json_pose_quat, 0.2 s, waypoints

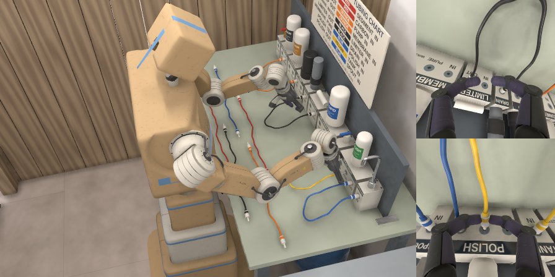R 559 -144 62, 35 0 -94, 1 100 0, 9, tips 0 -14 130, 0 12 130. L 511 199 102, 42 6 -91, -42 90 -14, 17, tips 0 17 130, 0 -16 130. Base. Camera -27 -1059 1428, 8 66 -74, 98 -20 -7
{"right": {"position": [0.559, -0.144, 0.062], "rotation": [0.176, 0.002, 0.984, -0.001], "gripper": 0.009, "thumb": [0.000, -0.014, 0.130], "index": [0.000, 0.012, 0.130]}, "left": {"position": [0.511, 0.199, 0.102], "rotation": [0.215, -0.225, 0.950, -0.021], "gripper": 0.017, "thumb": [0.000, 0.017, 0.130], "index": [0.000, -0.016, 0.130]}, "base": [0.000, 0.000, 0.000]}

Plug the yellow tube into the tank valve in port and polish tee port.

{"right": {"position": [0.567, -0.145, 0.063], "rotation": [0.178, 0.009, 0.984, -0.001], "gripper": 0.000, "thumb": [0.000, -0.006, 0.125], "index": [0.000, 0.002, 0.125]}, "left": {"position": [0.510, 0.199, 0.102], "index": [0.000, -0.017, 0.131]}, "base": [0.000, 0.000, 0.001]}
